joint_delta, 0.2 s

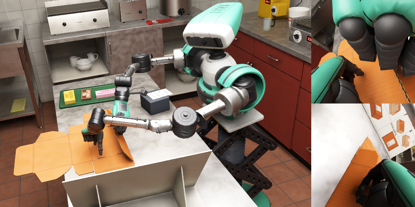R joints 95 25 -80 92 81 -59 -28, 555 56 62, 36 -6 -93, 5 100 -5, 0, tips 18 39 121, 17 54 121, 6 43 70, -10 40 62, -21 39 56. L joints 88 17 -65 47 97 -75 -58, 655 57 17, 3 0 -100, -16 99 0, 49, tips 12 -2 125, 15 -87 128, 6 -45 63, -10 -43 56, -22 -42 51. Torso joints 198. Base. Camera 749 1283 842, -25 -85 -47, -95 32 -6

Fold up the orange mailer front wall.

R485472503428516511434522t497480504i498518504m500500503r500500503l500500503 L486485498460502504471485t503493501i501500500r500500500l501501500 T499
